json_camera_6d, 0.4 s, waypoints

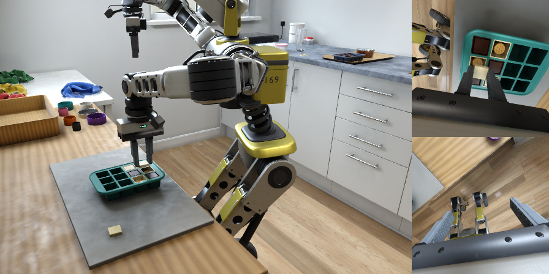R -254 -309 1239, 1 93 38, -16 -37 91, 110. L -171 63 927, 0 93 38, -88 18 -44, 26. Base. Camera 480, -1 -93 -38
{"right": {"position": [-0.254, -0.309, 1.239], "rotation": [-0.988, 0.065, -0.143, -0.157, -0.373, 0.914], "gripper": 0.110}, "left": {"position": [-0.171, 0.063, 0.927], "rotation": [0.479, 0.331, -0.813, -0.878, 0.181, -0.443], "gripper": 0.026}, "base": [0.000, 0.000, 0.000]}

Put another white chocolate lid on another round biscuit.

{"right": {"position": [-0.254, -0.309, 1.239], "rotation": [-0.988, 0.065, -0.143, -0.157, -0.374, 0.914], "gripper": 0.110}, "left": {"position": [-0.161, 0.066, 0.925], "rotation": [0.511, 0.320, -0.798, -0.860, 0.201, -0.470], "gripper": 0.024}, "base": [0.000, 0.000, 0.000]}
